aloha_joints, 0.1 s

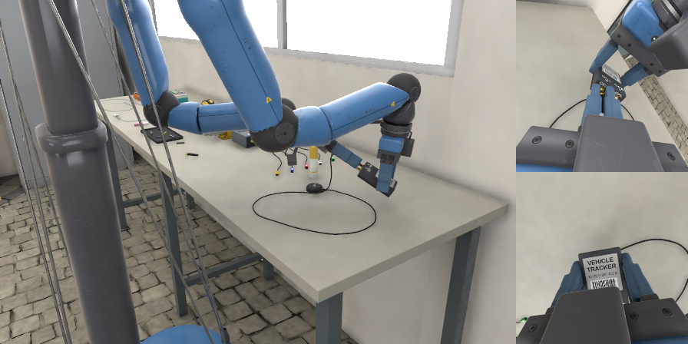R joints 6 17 86 5 -107 50, 528 -242 68, -5 9 -100, -82 -57 -1, 55. L joints -37 3 91 25 -38 -4, 494 -172 106, 50 -71 -50, -61 -69 37, 7. Torso joints 745. Base. Camera -197 -911 477, 45 81 -37, 86 -50 -4
[-0.650, 0.060, 1.590, 0.438, -0.669, -0.064, 0.08, 0.100, 0.298, 1.506, 0.085, -1.859, 0.881, 0.58, 0.745, 0.000, 0.000, 0.000]

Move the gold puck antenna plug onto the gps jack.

[-0.651, 0.061, 1.591, 0.432, -0.673, 0.421, 0.00, 0.103, 0.298, 1.508, 0.089, -1.862, 0.875, 0.48, 0.745, 0.000, 0.000, 0.000]
